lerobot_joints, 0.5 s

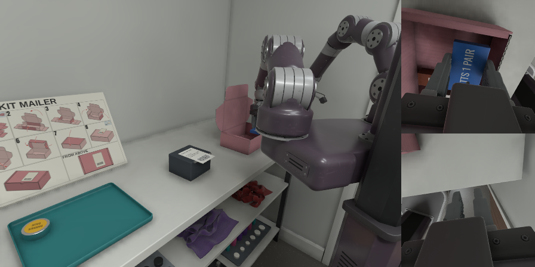R joints 11 29 33 78 9 35 -51, 514 -258 122, 11 7 -99, 54 -84 0, 20. L joints -26 57 15 60 5 44 -35, 543 -57 76, 5 -9 -99, -84 -54 1, 50. Torso joints 705. Base. Camera -399 552 423, 90 -28 -34, -29 -96 4
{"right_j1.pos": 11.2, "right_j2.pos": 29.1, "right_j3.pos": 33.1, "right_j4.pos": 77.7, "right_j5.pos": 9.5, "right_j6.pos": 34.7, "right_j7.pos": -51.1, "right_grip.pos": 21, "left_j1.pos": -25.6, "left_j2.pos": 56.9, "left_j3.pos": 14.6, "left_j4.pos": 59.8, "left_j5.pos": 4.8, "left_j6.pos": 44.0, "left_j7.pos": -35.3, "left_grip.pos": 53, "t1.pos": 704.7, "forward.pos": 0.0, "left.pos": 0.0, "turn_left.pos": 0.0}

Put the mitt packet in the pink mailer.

{"right_j1.pos": 11.2, "right_j2.pos": 29.0, "right_j3.pos": 33.1, "right_j4.pos": 77.8, "right_j5.pos": 9.5, "right_j6.pos": 34.7, "right_j7.pos": -51.1, "right_grip.pos": 21, "left_j1.pos": -25.5, "left_j2.pos": 63.9, "left_j3.pos": 15.5, "left_j4.pos": 56.0, "left_j5.pos": 5.1, "left_j6.pos": 39.6, "left_j7.pos": -35.7, "left_grip.pos": 45, "t1.pos": 704.8, "forward.pos": 0.0, "left.pos": 0.1, "turn_left.pos": 0.0}
